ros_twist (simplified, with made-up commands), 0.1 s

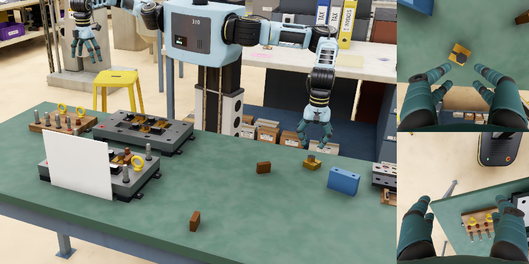R 302 -420 218, 0 0 -100, 0 100 0, 112, tips 19 -66 131, 19 66 131, -19 66 131, -19 -66 131. L 201 585 85, 0 0 -100, 32 -95 0, 40, tips 18 28 131, 19 -28 132, -19 -28 131, -19 27 131. Base. Camera 1420 997 717, -73 -53 -44, -59 80 1

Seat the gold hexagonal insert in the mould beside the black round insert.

right_twist: {linear: {x: 0.000, y: 0.000, z: 0.000}, angular: {x: 0.00, y: 0.00, z: 0.00}}
right_gripper: {position: 0.112}
right_thumb: {thumb_x: 0.000, thumb_y: 0.000, thumb_z: 0.000}
right_index: {index_x: 0.000, index_y: 0.000, index_z: 0.000}
right_middle: {middle_x: 0.000, middle_y: 0.000, middle_z: 0.000}
right_ring: {ring_x: 0.000, ring_y: 0.000, ring_z: 0.000}
left_twist: {linear: {x: 0.002, y: 0.013, z: -0.073}, angular: {x: 0.00, y: 0.00, z: 0.00}}
left_gripper: {position: 0.040}
left_thumb: {thumb_x: 0.000, thumb_y: 0.000, thumb_z: 0.000}
left_index: {index_x: 0.000, index_y: 0.000, index_z: 0.000}
left_middle: {middle_x: 0.000, middle_y: 0.000, middle_z: 0.000}
left_ring: {ring_x: 0.000, ring_y: 0.000, ring_z: 0.000}
cmd_vel: {linear: {x: 0.000, y: 0.000}, angular: {z: 0.00}}
